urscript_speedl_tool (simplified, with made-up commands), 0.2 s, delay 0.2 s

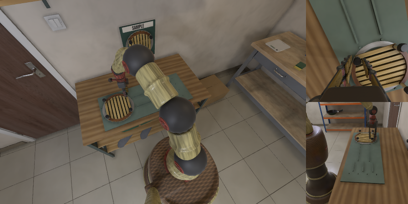R -227 865 598, -1 100 1, 8 1 -100, 36. Camera 938, 0 86 51, 100 0 0

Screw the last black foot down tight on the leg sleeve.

speedl(in_tool([-0.005, 0.002, -0.002, -0.05, 0.01, -2.11]), a=5)
rq_move(186)
